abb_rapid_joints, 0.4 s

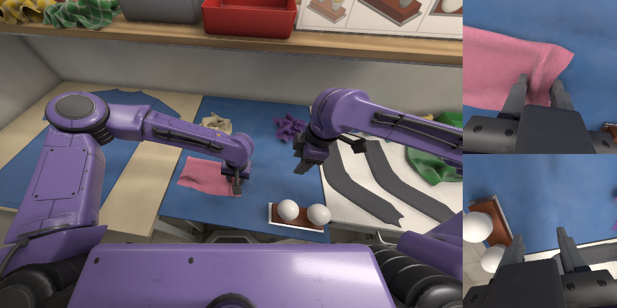R joints 116 68 79 135 -36 -114 25, 355 -211 148, 0 0 -100, 98 -19 0, 50. L joints 103 16 70 114 -61 -84 107, 356 -16 13, 0 1 -100, -20 -98 -1, 38. Torso joints 622. Base. Head 0 57. Camera 119 -1 564, 54 0 -84, 0 -100 0
T_ROB_R: MoveAbsJ [115.9,67.8,79.3,134.7,-36.5,-113.7,24.9], vmax, fine, tool0;
T_ROB_R: g_MoveTo 50.0;
T_ROB_L: MoveAbsJ [103.0,16.1,70.0,113.8,-60.7,-83.8,107.5], vmax, fine, tool0;
T_ROB_L: g_MoveTo 37.8;
Set_torso [622.1];
Set_base [0.0,0.0,0.0];
Set_head [0.0,57.4];

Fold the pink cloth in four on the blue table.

T_ROB_R: MoveAbsJ [115.6,67.6,79.2,134.6,-36.9,-113.4,24.8], vmax, fine, tool0;
T_ROB_L: MoveAbsJ [102.3,16.8,69.6,114.1,-61.5,-84.2,107.5], vmax, fine, tool0;
T_ROB_L: g_MoveTo 34.0;
Set_torso [623.8];
Set_head [0.1,57.4];
